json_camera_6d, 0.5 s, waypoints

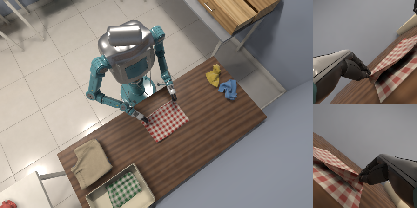R -82 144 1435, 58 54 61, 56 29 -78, 0, tips 15 42 125, 23 48 125, 6 49 126. L 152 -35 1491, 27 79 55, -31 -47 83, 0, tips 11 -43 124, 20 -45 124, 4 -49 126. Base. Camera 1487, 0 -29 -96
{"right": {"position": [-0.082, 0.144, 1.435], "rotation": [0.596, -0.791, 0.139, 0.560, 0.285, -0.778], "gripper": 0.000, "thumb": [0.015, 0.042, 0.125], "index": [0.023, 0.048, 0.125], "middle": [0.006, 0.049, 0.126]}, "left": {"position": [0.152, -0.035, 1.491], "rotation": [-0.914, 0.388, -0.119, -0.306, -0.467, 0.830], "gripper": 0.000, "thumb": [0.011, -0.043, 0.124], "index": [0.020, -0.045, 0.124], "middle": [0.004, -0.049, 0.126]}, "base": [0.000, 0.000, 0.000]}

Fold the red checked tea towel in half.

{"right": {"position": [-0.090, 0.140, 1.461], "rotation": [0.598, -0.790, 0.135, 0.573, 0.303, -0.761], "gripper": 0.000, "thumb": [0.018, 0.068, 0.112], "index": [0.018, 0.030, 0.117], "middle": [0.005, 0.038, 0.120]}, "left": {"position": [0.144, -0.040, 1.517], "rotation": [-0.913, 0.390, -0.118, -0.308, -0.471, 0.826], "gripper": 0.000, "thumb": [0.018, -0.070, 0.112], "index": [0.019, -0.030, 0.117], "middle": [0.005, -0.040, 0.121]}, "base": [-0.001, 0.000, 0.000]}
